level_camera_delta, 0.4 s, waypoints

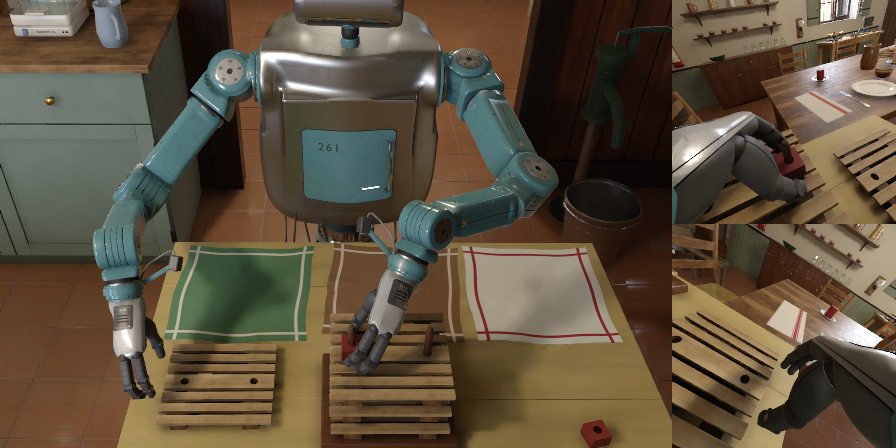R -308 930 762, 22 98 -1, -6 0 -100, 68, tips 15 6 124, 21 89 125, 4 89 125. L 31 829 733, -50 86 1, 1 -1 100, 53, tips 15 -13 125, 21 -80 126, 4 -83 126. Base. Camera 1779, 0 62 78, 100 0 0

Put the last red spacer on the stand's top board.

R500500500500500500501t500500500i500500500m500500500 L512449502500496499499t500500500i500500500m499503500 B500500500
